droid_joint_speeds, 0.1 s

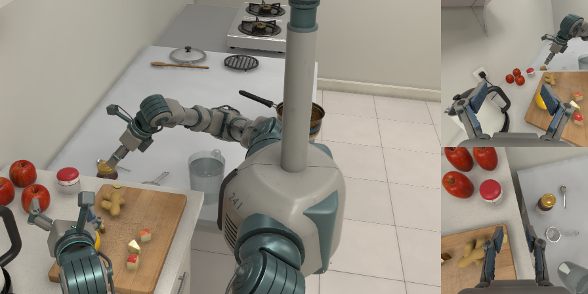R joints 42 59 -24 134 -130 104 60, 465 -325 1010, 57 -12 -82, -24 -97 -3, 44. L joints 35 37 -9 136 -103 57 -25, 444 94 1177, 51 -86 -7, -80 -44 -41, 96. Torso joints 336. Base. Camera 73 835 1828, 7 -84 -54, -99 -11 3

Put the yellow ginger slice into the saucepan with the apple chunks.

[0.47, -0.23, -0.63, -0.29, 0.13, 0.37, 0.38, 0.55, -0.08, 0.00, 0.00, 0.00, 0.00, -0.03, -0.05, 0.00, 0.020, 0.000, 0.000, 0.00]
